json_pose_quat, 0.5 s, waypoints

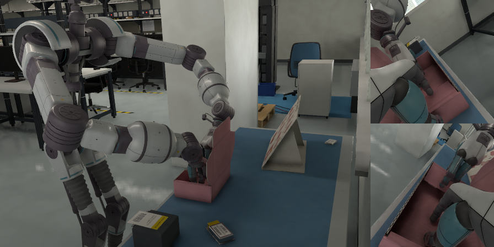R 603 -26 25, 1 -3 -100, 2 100 -3, 12, tips 21 35 154, 23 82 155, 9 54 93. L 585 126 63, -1 -6 -100, 6 100 -6, 32, tips 22 -21 153, 22 -92 155, 8 -54 93. Base. Camera 1150 -1190 714, -43 85 -30, 90 44 -6
{"right": {"position": [0.603, -0.026, 0.025], "rotation": [0.003, 0.010, 1.000, -0.017], "gripper": 0.012, "thumb": [0.021, 0.035, 0.154], "index": [0.023, 0.082, 0.155], "middle": [0.009, 0.054, 0.093]}, "left": {"position": [0.585, 0.126, 0.063], "rotation": [0.006, -0.029, -0.999, 0.029], "gripper": 0.032, "thumb": [0.022, -0.021, 0.153], "index": [0.022, -0.092, 0.155], "middle": [0.008, -0.054, 0.093]}, "base": [0.000, 0.000, 0.000]}

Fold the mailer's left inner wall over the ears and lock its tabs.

{"right": {"position": [0.602, -0.028, 0.013], "rotation": [0.002, 0.010, 1.000, -0.026], "gripper": 0.018, "thumb": [0.021, 0.036, 0.153], "index": [0.021, 0.094, 0.156], "middle": [0.008, 0.055, 0.093]}, "left": {"position": [0.587, 0.133, 0.048], "rotation": [0.003, -0.027, -0.995, -0.092], "gripper": 0.021, "thumb": [0.022, -0.028, 0.152], "index": [0.022, -0.085, 0.154], "middle": [0.008, -0.054, 0.089]}}
